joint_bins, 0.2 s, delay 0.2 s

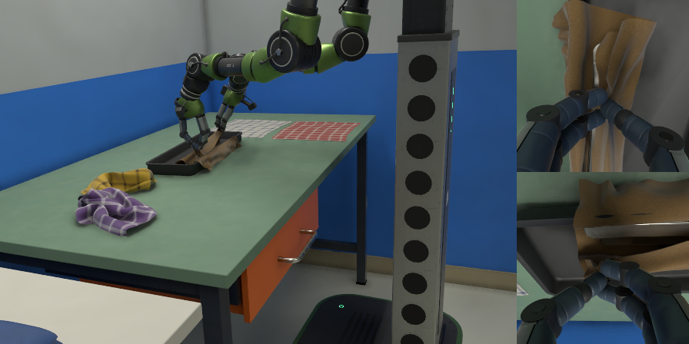R joints -23 3 83 -49 -77 -59, 565 -126 879, 47 3 -88, -16 99 -5, 0, tips 0 -5 145, 12 7 148, -12 0 145. L joints -19 9 80 -15 -60 -152, 534 87 862, -14 -1 -99, 99 10 -14, 0, tips 0 7 146, 12 -5 147, -12 -4 147. Torso joints 762. Base. Camera -269 1350 1204, 41 -87 -28, -91 -42 -5

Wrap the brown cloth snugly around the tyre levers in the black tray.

127 127 129 128 128 128 0 128 128 128 128 128 128 128 128 128 128 126 130 128 128 128 0 128 128 128 128 128 128 128 128 128 128 128 128 128
